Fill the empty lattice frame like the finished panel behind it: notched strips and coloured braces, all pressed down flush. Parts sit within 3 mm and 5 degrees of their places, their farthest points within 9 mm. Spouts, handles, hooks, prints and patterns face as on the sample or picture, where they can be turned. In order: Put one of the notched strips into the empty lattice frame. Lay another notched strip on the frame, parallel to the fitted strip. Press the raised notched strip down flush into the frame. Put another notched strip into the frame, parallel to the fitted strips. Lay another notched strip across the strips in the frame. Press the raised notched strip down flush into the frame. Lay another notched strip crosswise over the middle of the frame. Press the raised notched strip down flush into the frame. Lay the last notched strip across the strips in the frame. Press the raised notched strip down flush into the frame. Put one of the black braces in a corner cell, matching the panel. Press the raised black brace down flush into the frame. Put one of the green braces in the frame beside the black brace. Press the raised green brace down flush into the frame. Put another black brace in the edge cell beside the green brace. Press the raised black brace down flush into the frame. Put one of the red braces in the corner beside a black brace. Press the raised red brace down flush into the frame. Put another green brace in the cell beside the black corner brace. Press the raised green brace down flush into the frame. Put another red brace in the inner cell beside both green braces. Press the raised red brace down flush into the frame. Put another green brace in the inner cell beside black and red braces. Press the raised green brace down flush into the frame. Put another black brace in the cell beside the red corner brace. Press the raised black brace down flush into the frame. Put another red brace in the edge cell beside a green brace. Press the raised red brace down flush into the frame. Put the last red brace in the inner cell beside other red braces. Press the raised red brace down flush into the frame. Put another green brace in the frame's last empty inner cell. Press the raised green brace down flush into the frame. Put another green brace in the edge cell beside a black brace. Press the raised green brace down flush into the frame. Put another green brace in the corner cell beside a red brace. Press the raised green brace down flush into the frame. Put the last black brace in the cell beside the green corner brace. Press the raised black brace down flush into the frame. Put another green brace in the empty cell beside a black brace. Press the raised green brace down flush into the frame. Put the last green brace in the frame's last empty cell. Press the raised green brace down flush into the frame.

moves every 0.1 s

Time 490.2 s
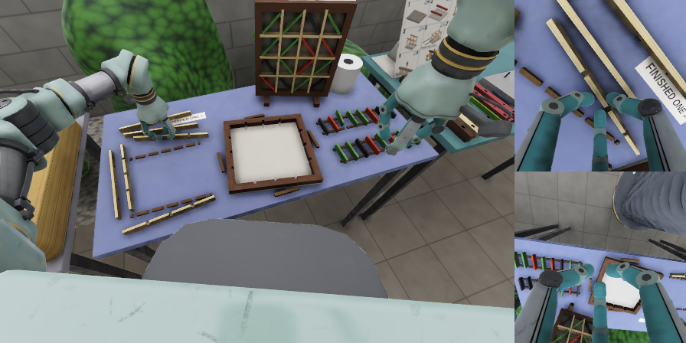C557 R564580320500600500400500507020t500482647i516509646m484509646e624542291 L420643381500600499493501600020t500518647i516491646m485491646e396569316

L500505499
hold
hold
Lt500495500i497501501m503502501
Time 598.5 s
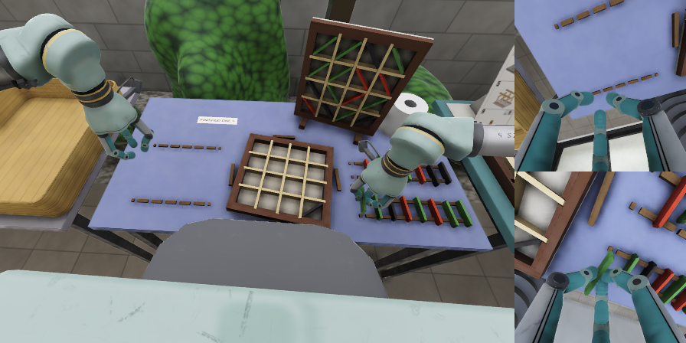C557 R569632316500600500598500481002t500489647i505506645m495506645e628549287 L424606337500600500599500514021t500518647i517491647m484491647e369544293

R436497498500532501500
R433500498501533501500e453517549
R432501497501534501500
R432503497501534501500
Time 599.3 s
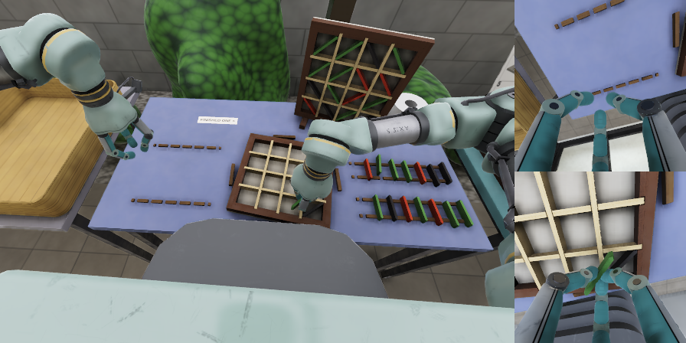C557 R528634316499600502562502421002t500489647i505506645m495506645e598562314 L425606337500600500599500514021t500518647i517491647m484491647e370543293

R482502498500510501500
hold
hold
hold
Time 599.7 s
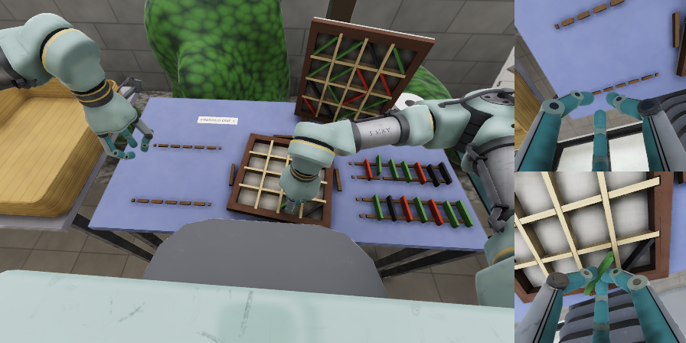C557 R523635315499600502554502416002t500489647i505506645m495506645e593564315 L425606337500600500599500514021t500518647i517491647m484491647e370544293

hold
hold
R501502499501500500500
R502505499502500501500
R502508499
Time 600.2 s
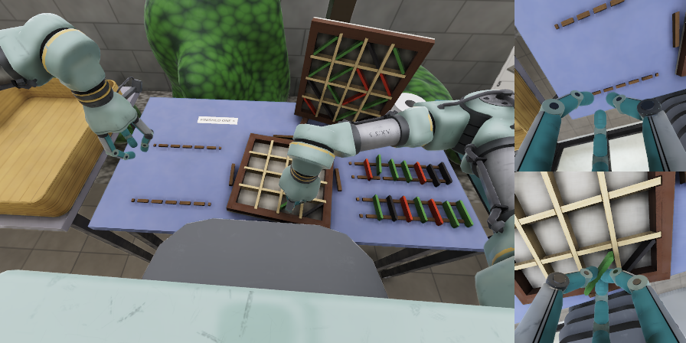C557 R524636315498600503554503416002t500489647i505506645m495506645e593565315 L425606337500600500599500514021t500518647i517491647m484491647e370544293

R502507499
R501506499
R500506499
R500506499
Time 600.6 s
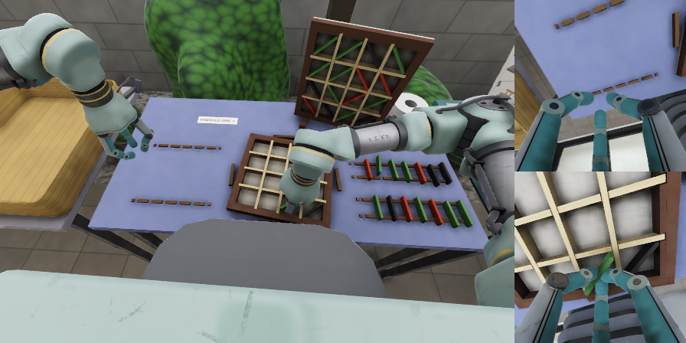C557 R523638316498600504554504416002t500489647i505506645m495506645e594567315 L425606337500600500599500514021t500518647i517491647m484491647e370544293

R500506499
R501504499t500527482
hold
hold
R501501499
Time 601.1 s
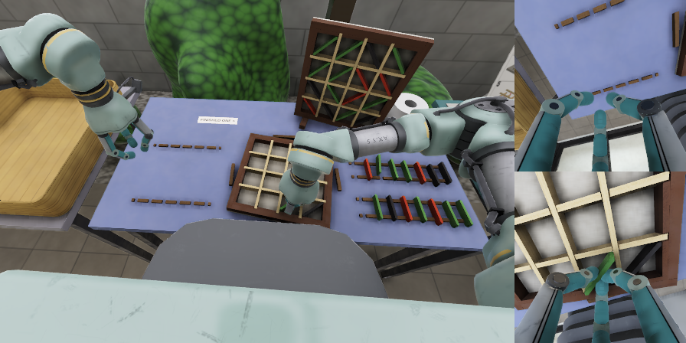C557 R523639316498600504554505416001t500489646i504506645m495506645e594568315 L425606337500600500599500514021t500518647i517491647m484491647e370544293

R501499499t500521487i478485481m522485482
Rt500507497i492494495m508494495
Rt500499500i501500500m499500500
Rt500498500i502501500m498501500
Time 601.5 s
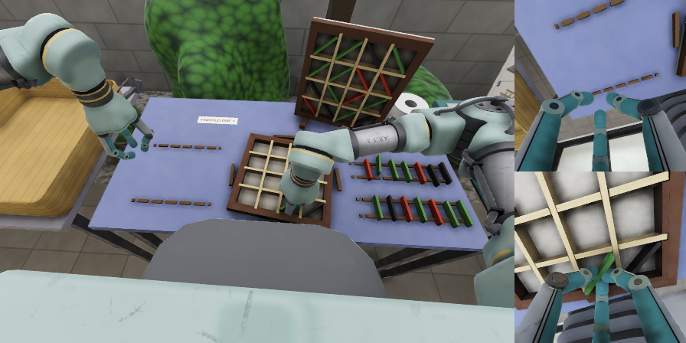C557 R523639315498600504554504416005t500487647i506507646m493507646e594567315 L425606337500600500599500514021t500518647i517491647m484491647e370544293

Rt500497500i502501500m498501500
Rt500497499i503501499m497501499
Rt500492500i510503500m492503501
Rt500495500i512503500m490503501
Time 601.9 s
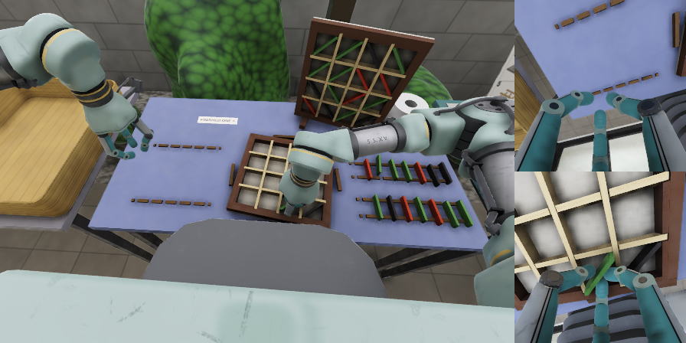C557 R523639315498600504554504416016t500482646i512509646m488509645e594568314 L425606337500600500599500514021t500518647i517491647m484491647e370544293

Ri509502501m492502501
Ri504500501m496500501
R501498499i500500501
R502495499
R502491498
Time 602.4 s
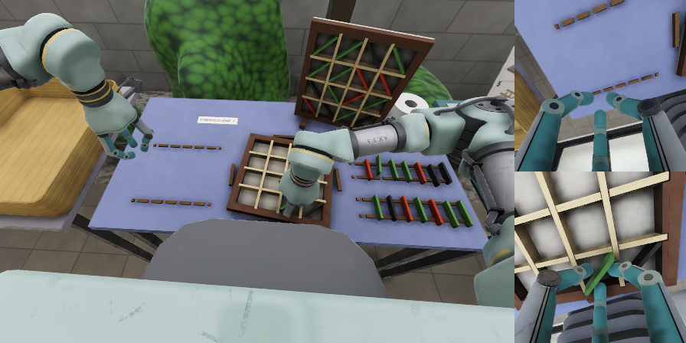C557 R523639315498600504554504416024t500480647i518510647m482510647e594567314 L425606337500600500599500514021t500518647i517491647m484491647e370544293

R502488498
R500487499
R498488501500501500500
R496490504499501499500
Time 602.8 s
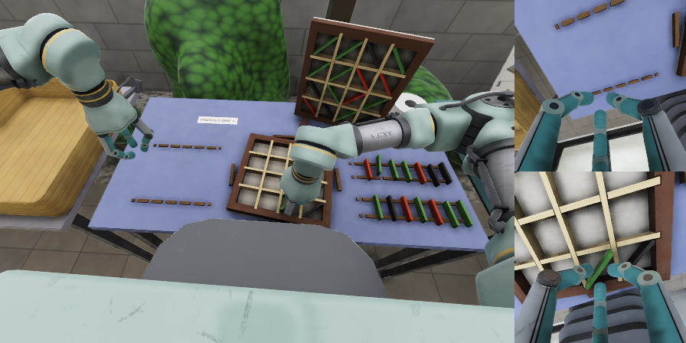C557 R524635315498600504554504416024t500480647i517510647m482510647e594565315 L425606337500600500599500514021t500518647i517491647m484491647e370544293

R495495506
R495501507499501499500
R497506505
R499510502
